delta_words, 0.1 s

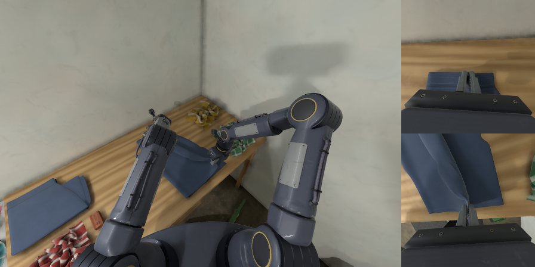R 71 714 419, -26 96 -6, 81 25 53, 4. L -292 739 665, -46 77 45, 79 12 60, 6. Base. Head -6 49. Camera 1597, 0 76 65, 100 -1 0

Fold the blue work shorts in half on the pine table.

R right 14 down 20 away 12 tipnear 1 cw 1 tipleft 1 close 2 L right 8 down 10 away 8 tipnear 1 ccw 2 open 1 B500500500
